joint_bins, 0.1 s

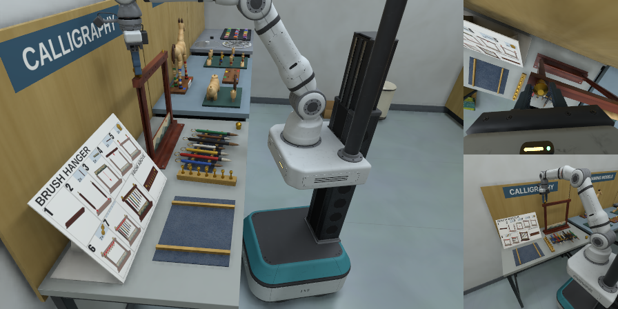R joints 2 29 63 0 87 -14, 659 -21 382, 0 0 -100, 21 -98 0, 37. Torso joints 442. Base. Camera 507 957 687, -14 -82 -56, -99 16 2

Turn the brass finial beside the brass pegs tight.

128 128 128 128 128 128 85 128 128 128 128
